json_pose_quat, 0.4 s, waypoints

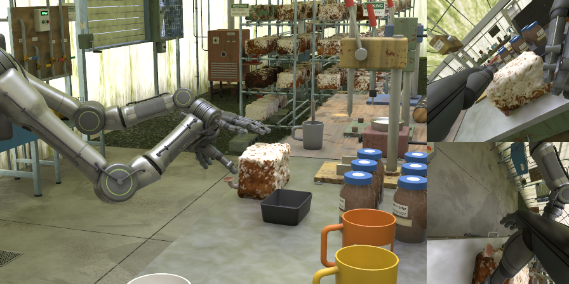R 748 -236 105, 58 -1 -82, -12 99 -10, 114, tips 18 -24 141, 25 136 142, 5 136 142, -15 136 138, -33 133 115. L 874 -94 125, 30 -18 -94, -71 62 -35, 35, tips 66 -124 88, 31 -171 115, 5 -183 121, -21 -173 116, -47 -143 106. Camera -65 -1944 631, 41 88 -23, 91 -42 -2
{"right": {"position": [0.748, -0.236, 0.105], "rotation": [0.302, -0.074, 0.950, -0.029], "gripper": 0.114, "thumb": [0.018, -0.024, 0.141], "index": [0.025, 0.136, 0.142], "middle": [0.005, 0.136, 0.142], "ring": [-0.015, 0.136, 0.138], "little": [-0.033, 0.133, 0.115]}, "left": {"position": [0.874, -0.094, 0.125], "rotation": [0.101, -0.412, 0.893, -0.148], "gripper": 0.035, "thumb": [0.066, -0.124, 0.088], "index": [0.031, -0.171, 0.115], "middle": [0.005, -0.183, 0.121], "ring": [-0.021, -0.173, 0.116], "little": [-0.047, -0.143, 0.106]}}

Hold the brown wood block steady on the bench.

{"right": {"position": [0.744, -0.236, 0.099], "rotation": [0.301, -0.096, 0.948, -0.032], "index": [0.025, 0.136, 0.141], "middle": [0.005, 0.136, 0.143], "ring": [-0.015, 0.137, 0.138], "little": [-0.033, 0.134, 0.115]}, "left": {"position": [0.881, -0.107, 0.070], "rotation": [0.107, -0.404, 0.894, -0.159], "ring": [-0.021, -0.173, 0.115], "little": [-0.047, -0.145, 0.103]}}
